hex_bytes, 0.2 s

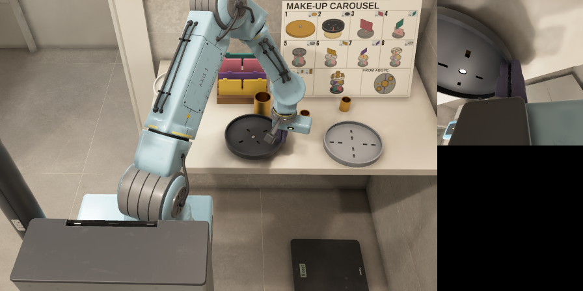R 156 959 878, -1 100 0, 96 1 -28, 3. Camera 996, -2 75 66, 100 3 0

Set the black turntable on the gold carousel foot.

8027FC806800800800C13
